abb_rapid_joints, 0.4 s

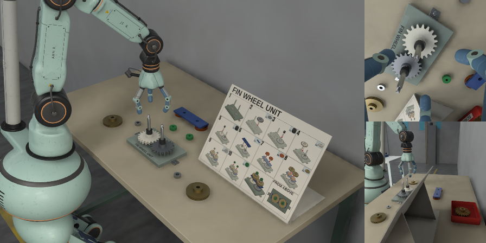R joints 16 -3 127 3 48 -19, 310 -92 1011, -1 0 -100, 100 0 -1, 90, tips 0 -53 147, 46 26 147, -46 27 147. Torso joints 254. Base. Camera -530 -1317 1883, 53 66 -54, 78 -62 1
MoveAbsJ [16.5,-3.0,126.6,3.5,48.4,-18.8], vmax, fine, tool0;
g_MoveTo 89.9;
Set_thumb [0.0,-53.3,146.7];
Set_index [45.8,26.2,146.7];
Set_middle [-45.6,26.6,146.6];
Set_torso [253.7];
Set_base [0.0,0.0,0.0];

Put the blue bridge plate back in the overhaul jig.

MoveAbsJ [10.8,11.2,110.9,2.4,49.7,-12.5], vmax, fine, tool0;
g_MoveTo 90.4;
Set_thumb [0.0,-53.0,146.5];
Set_index [46.2,26.5,146.7];
Set_middle [-46.1,26.8,146.6];
Set_base [0.0,0.1,0.0];
